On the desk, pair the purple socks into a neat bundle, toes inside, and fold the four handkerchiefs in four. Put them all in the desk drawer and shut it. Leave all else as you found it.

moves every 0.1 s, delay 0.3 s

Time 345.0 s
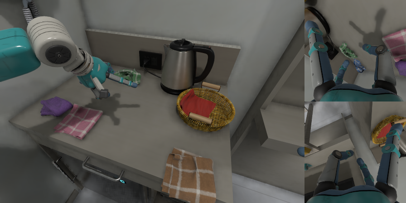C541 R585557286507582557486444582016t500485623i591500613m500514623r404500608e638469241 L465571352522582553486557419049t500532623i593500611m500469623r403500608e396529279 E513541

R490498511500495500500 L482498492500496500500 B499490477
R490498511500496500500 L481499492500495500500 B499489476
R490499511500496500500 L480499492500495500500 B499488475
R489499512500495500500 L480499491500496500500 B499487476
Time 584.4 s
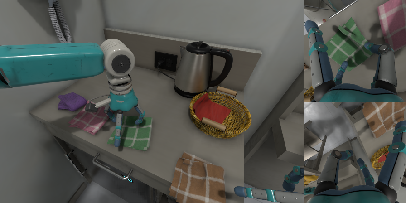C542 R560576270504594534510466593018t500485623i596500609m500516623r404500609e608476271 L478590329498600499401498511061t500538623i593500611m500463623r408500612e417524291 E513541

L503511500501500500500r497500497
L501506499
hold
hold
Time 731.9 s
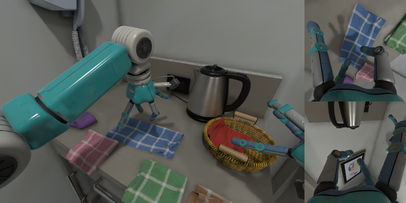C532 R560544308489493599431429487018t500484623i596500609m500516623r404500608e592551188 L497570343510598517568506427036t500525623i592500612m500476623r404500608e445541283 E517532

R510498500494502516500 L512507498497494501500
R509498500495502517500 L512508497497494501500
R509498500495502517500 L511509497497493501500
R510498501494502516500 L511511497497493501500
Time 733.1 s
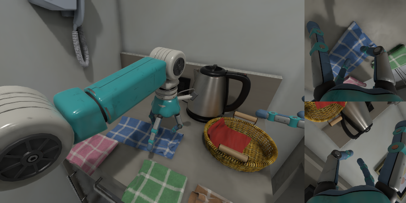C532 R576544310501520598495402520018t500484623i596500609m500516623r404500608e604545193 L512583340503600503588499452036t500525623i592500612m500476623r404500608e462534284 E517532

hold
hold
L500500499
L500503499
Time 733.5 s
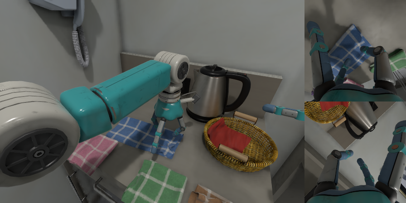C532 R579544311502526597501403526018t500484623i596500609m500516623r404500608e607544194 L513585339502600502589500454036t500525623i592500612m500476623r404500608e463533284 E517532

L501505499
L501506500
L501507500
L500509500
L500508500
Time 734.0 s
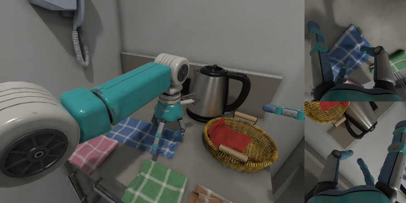C532 R579544311502526597501403526018t500484623i596500609m500516623r404500608e607544195 L513586339502600502589500454036t500525623i592500612m500476623r404500608e463533284 E517532

L500507500
L501505499
L501503499
L500501500
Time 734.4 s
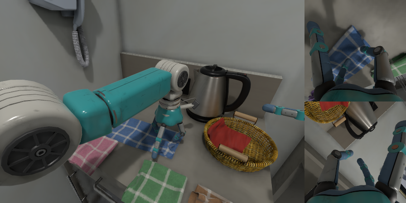C532 R579544311502526597501403526018t500484623i596500609m500516623r404500608e607544195 L514590339502600502589500454036t500525623i592500612m500476623r404500608e464532285 E517532

hold
hold
hold
L500500499
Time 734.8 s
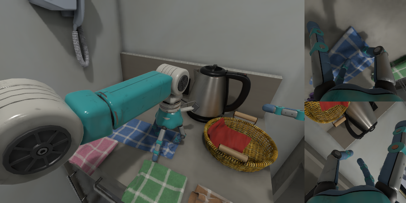C532 R579544311502526597501403526018t500484623i596500609m500516623r404500608e607544195 L514593339502600502589500454036t500525623i592500612m500476623r404500608e464532285 E517532

L500502499
L500503499
L499502500
L499502500
L500503500
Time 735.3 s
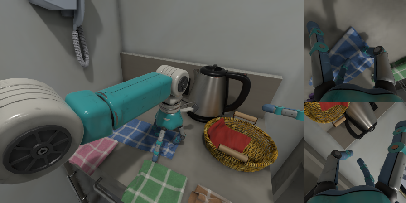C532 R579544311502526597501403526018t500484623i596500609m500516623r404500608e607544195 L514594339502600502589500454036t500525623i592500612m500476623r404500608e464532285 E517532

L500504499m500499500
hold
Lm500498501
hold
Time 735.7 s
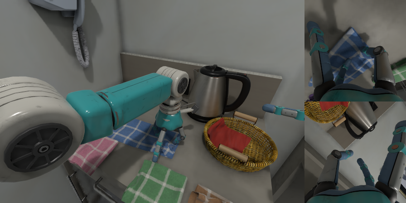C532 R579544311502526597501403526018t500484623i596500609m500516623r404500608e607544195 L514594340502600503589500454034t500524623i592500612m500476623r404500608e465532285 E517532

Lt500502501m500498501
hold
Lt500502502
Lt500497501m500503501
L498503499
Lt500496500m500504500
Lt500496500m500504500
R500499500 Lt500496500m500504500
Lt500497501
Lt500497501m500503501
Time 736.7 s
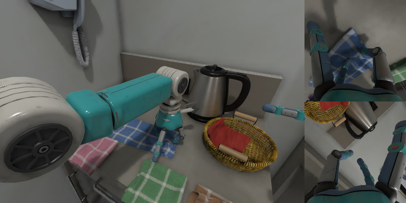C532 R579544312502526597501403526018t500484623i596500609m500516623r404500608e607544195 L514594340502600503589499454027t500520623i592500612m500479623r404500608e465532285 E517532

Lt500497501m500503501
Lt500497501m500503501
Lt500497501m500504501
Lt500497501m500504501
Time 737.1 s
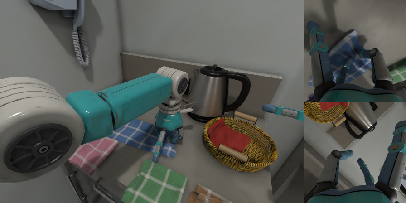C532 R579544312502526597501403526018t500484623i596500609m500516623r404500608e607544195 L514594340502600503589499454017t500514622i592500612m500483622r404500608e465532285 E517532

Lt500496500m500504500
Lt500496500m500505500
Lt500496500m500504500
Lt500497501m500504501
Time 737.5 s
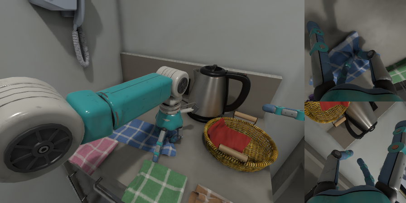C532 R579544312502526597501403526018t500484623i596500609m500516623r404500608e607544195 L514594340502600503589499454007t500509623i592500612m500488623r404500608e465532285 E517532

Lt500499500m500502499
Lt500495497i503500497m500508496r502500502
Lt500491494i499500500m500514492r504500504
L499503499i497500502r505500504
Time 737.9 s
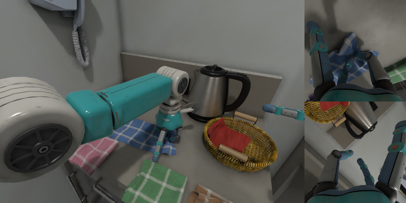C532 R579544312502526597501403526018t500484623i596500609m500516623r404500608e607544195 L514594340502600503589500454001t500506623i592500612m500491624r404500608e465532285 E517532

Li496500503r505500504
Li497500502r505500504
Lr505500504
Lr506500504
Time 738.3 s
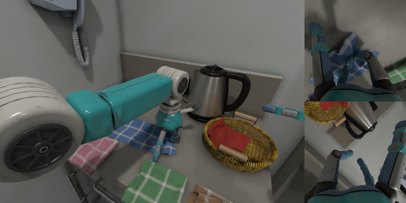C532 R579544312502526597501403526018t500484623i596500609m500516623r404500608e607544195 L514594340502600503589500454001t500506623i589500615m500491623r406500611e465532285 E517532

L499504499i501500499r506500504
Lr506500504
L499503499r506500503
hold
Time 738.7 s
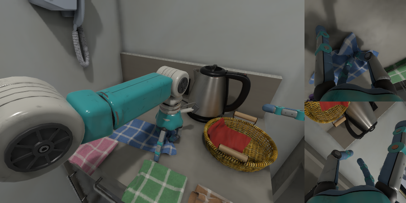C532 R579544312502526597501403526018t500484623i596500609m500516623r404500608e607544195 L514594340502600503589500454001t500506623i583500619m500491623r412500616e465532285 E517532

hold
Lr504500502
Lr504500502
hold
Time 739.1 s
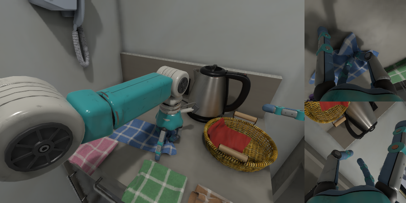C532 R579544312502526597501403526018t500484623i596500609m500516623r404500608e607544195 L514594340502600503589500454001t500506623i581500620m500491623r421500620e465532285 E517532

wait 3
L499498499498500499500
L497496499497500498500
L496492500496500497500
L496488500495501495500
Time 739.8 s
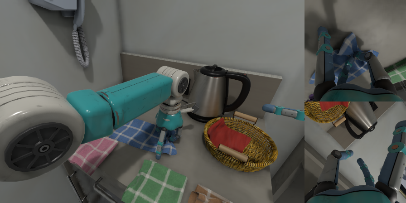C532 R579544312502526597501403526018t500484623i596500609m500516623r404500608e607544195 L514594340502600503589500454001t500506623i581500620m500491623r424500622e465531285 E517532

L496486501495500494500
L495486502495500494500
L493487503495500493500
L491488504496500492500
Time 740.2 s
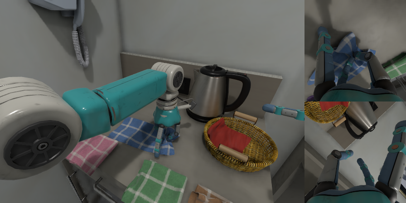C532 R579544311502526597501403526018t500484623i596500609m500516623r404500608e607544195 L513592340506600497589494454000t500506623i581500620m500492623r424500622e463532286 E517532

L490489504496500492500
L490490504496500492500
L490491505496500492500
L489491506495500492500
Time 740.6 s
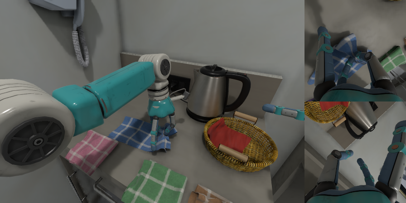C532 R579544311502526597501403526018t500484623i596500609m500516623r404500608e607544195 L510586341518598489587480455000t500506623i581500620m500492623r424500622e459533287 E517532

L487492506495500493500
L486494507496500493500
L486495507496500492500
L486496507496500492500
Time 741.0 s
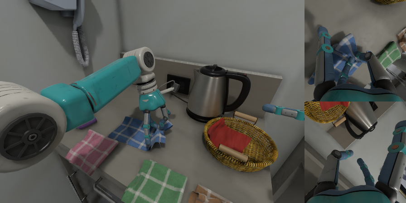C532 R579544311502526597501403526018t500484623i596500609m500516623r404500608e607544195 L506582343530594483583466457000t500506623i581500620m500492623r424500622e455533288 E517532

L486499507496500493500
L486502507496499493500
L486504506496499493500
L486506506497500494500
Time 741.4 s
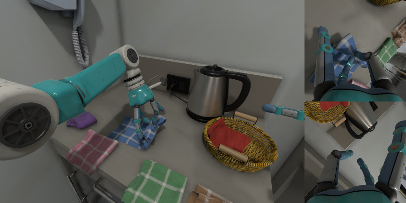C532 R579544311502526597501403526018t500484623i596500609m500516623r404500608e607544194 L501580346540589477579453459000t500506623i581500620m500492623r424500622e451533291 E517532

L487506506497500494500
L487506506497500495500
L488508505498500496500
L489509505498500496500
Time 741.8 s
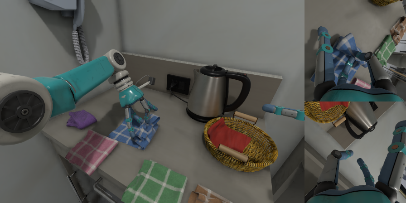C532 R579544311502526597501403526018t500484623i596500609m500516623r404500608e607544194 L495582349550582472573443463000t500506623i581500620m500492623r424500622e447531295 E517532

L490509505498500496500
L491509504499500497500
L494508502499500498500
L495505501e502466522
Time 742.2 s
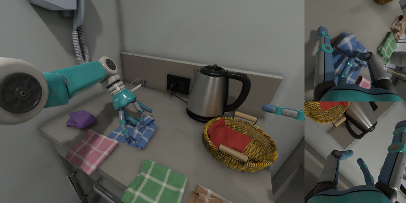C532 R579544311502526597501403526018t500484623i596500609m500516623r404500608e607544194 L490586352555577469569436465000t500506623i581500620m500492623r424500622e444526300 E517532

L497501499e502474516
L498499498500500500500e501491505
hold
hold
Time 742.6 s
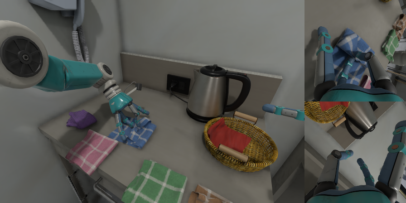C532 R579544311502526597501403526018t500484623i596500609m500516623r404500608e607544194 L487589353558575468567433466000t500506623i581500620m500492623r424500622e444515308 E517532

hold
hold
hold
L500499501501500501500e498512494
L500499501501500502500e497523487
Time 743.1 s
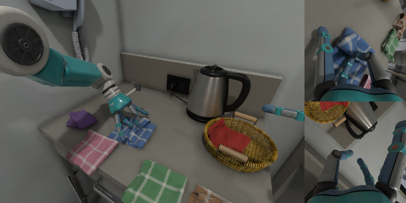C532 R579544311502526597501403526018t500484623i596500609m500516623r404500608e607544194 L487590353558574468567433466000t500506623i581500620m500492623r424500622e444512309 E517532

L499499500502500504500
L499497500503500505500
L499497500504500506500
L499497501504500506500
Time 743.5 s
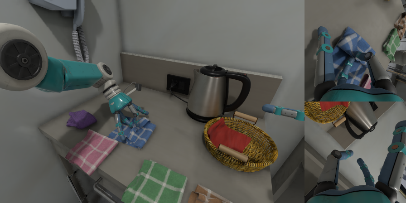C532 R579544311502526597501403526018t500484623i596500609m500516623r404500608e607544194 L486590354557576469568435466000t500506623i581500620m500492623r424500622e443517307 E517532

L498498501503500506500
L498498501503500505500
L499498500503500504500
L499498500502500503500
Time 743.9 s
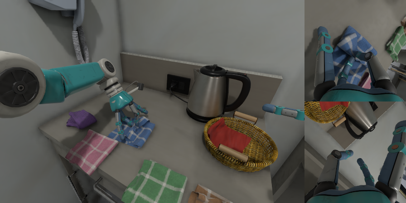C532 R579544311502526597501403526018t500484623i596500609m500516623r404500608e607544195 L486589354549583473574444462000t500506623i581500620m500492623r424500622e443525301 E517532

hold
hold
hold
L500498499
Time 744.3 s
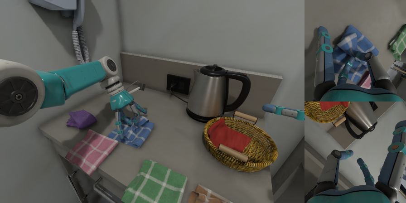C532 R579544311502526597501403526018t500484623i596500609m500516623r404500608e607544195 L485589355544586476577450461000t500506623i581500620m500492623r424500622e443527299 E517532

Lt500495497m500508495r495500497
Lt500504499i508500495m500499498r487500493
Lt500509500i512500491m500493500r485500491
Lt500510501i512500491m500491501r487500491
Lr490500493
Lt500503500m500496500r493500494
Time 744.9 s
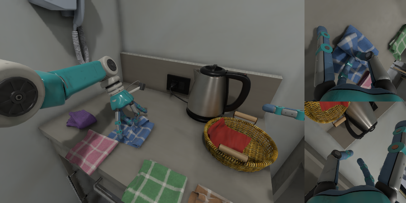C532 R579544311502526597501403526018t500484623i596500609m500516623r404500608e607544195 L485589355544586476577449461001t500507622i583500619m500492622r417500618e443527299 E517532

Li503500497m500499500
Li503500497
hold
hold
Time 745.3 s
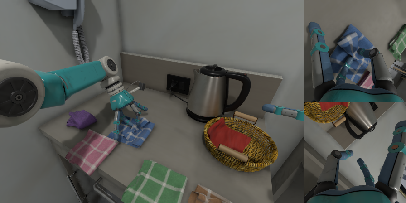C532 R579544311502526597501403526018t500484623i596500609m500516623r404500608e607544195 L485589355544586476577449461018t500516623i591500613m500484623r405500609e443527299 E517532

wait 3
L499498500501500501500
L497498500502500503500
L496498500502500504500
L495497501503500505500
L496495501503500506500
L497495500503500506500
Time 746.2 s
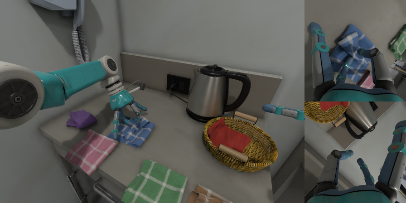C532 R579544311502526597501403526018t500484623i596500609m500516623r404500608e607544194 L484589355543588477578452460018t500516623i590500614m500484623r404500608e443528298 E517532

L498494501503500506500
L498493500503500505500
L499492500503501505500
L499492500503500505500
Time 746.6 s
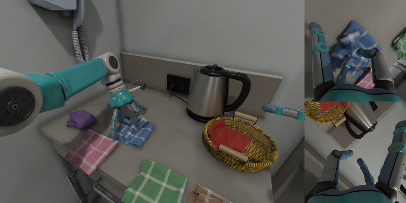C532 R579544311502526597501403526018t500484623i596500609m500516623r404500608e607544194 L483588356536591480581459458018t500516623i590500614m500484623r404500608e442530297 E517532

L500491500503500505500
L500491499503500505500
L500492500502500504500
L500494499501500503500
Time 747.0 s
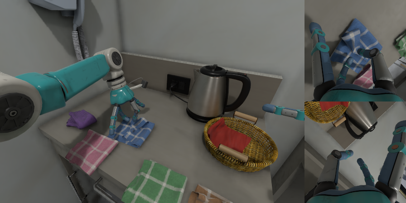C532 R579544311502526597501403526018t500484623i596500609m500516623r404500608e607544195 L482585356527595485584469456018t500516623i590500614m500484623r404500608e442531296 E517532

hold
hold
hold
L500498499501503500500t500509500m500491500
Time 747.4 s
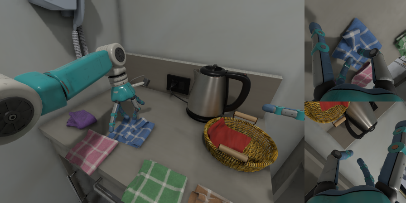C532 R579544312502526597501403526018t500484623i596500609m500516623r404500608e607544195 L482583356521597488586476455018t500516623i590500614m500484623r404500608e443532295 E517532

L502497499502507501500t500513500m500487500
L503497498503510502500
L504497498503513502500
L504497497503515503500
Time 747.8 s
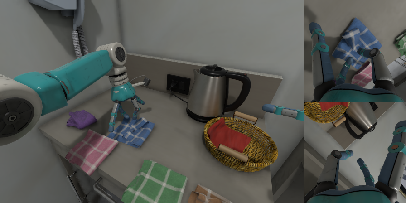C532 R579544311502526597501403526018t500484623i596500609m500516623r404500608e607544195 L482582356521597488585476453021t500517623i590500614m500483623r404500608e443532295 E517532

L504497497504516503500
L505498496504516503500
L505498496504516503500
L505497497504516503500
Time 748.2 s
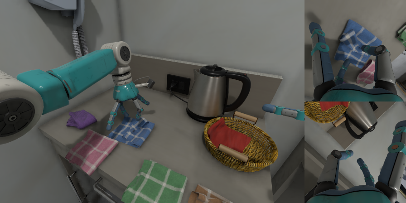C532 R579544312502526597501403526018t500484623i596500609m500516623r404500608e607544195 L483582356515598489576482437043t500528623i590500614m500472623r404500608e443531296 E517532

L504498497503516503500
L504498497503516503500
L504498497504517503500
L504498497504517502500
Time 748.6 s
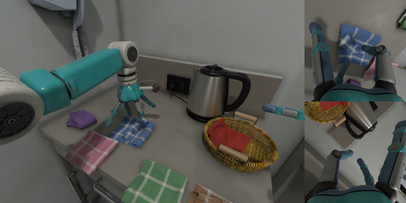C532 R579544311502526597501403526018t500484623i596500609m500516623r404500608e607544195 L485581354508599493558489419044t500529623i590500614m500471623r404500608e444531295 E517532

L504499496504516502500
L504499497503516502500
L504499497502517502500
L504499497501517501500
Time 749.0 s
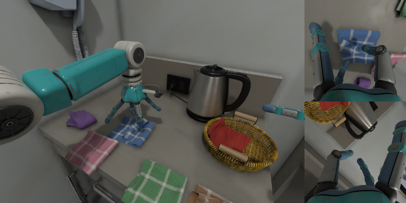C532 R579544311502526597501403526018t500484623i596500609m500516623r404500608e607544195 L487581353503600497536496407044t500529623i590500614m500471623r404500608e444531295 E517532

L505500497500517500500
L505500497500517500500
L504500497500517500500
L504500497500517500500
